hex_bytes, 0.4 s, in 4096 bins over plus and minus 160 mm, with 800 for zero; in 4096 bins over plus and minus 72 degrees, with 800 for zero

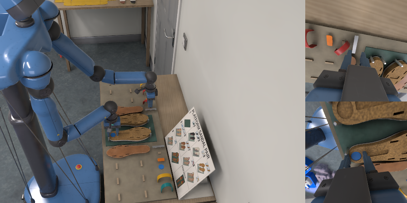R -182 1463 1193, 0 100 0, 99 0 14, 41. L 36 1443 1434, 0 100 0, 15 0 -99, 29. Base. Camera 1526, 3 70 71, 100 -4 0

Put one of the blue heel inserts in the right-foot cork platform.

7F280F71D80080080090B9A67AE87B800800800B23800800800
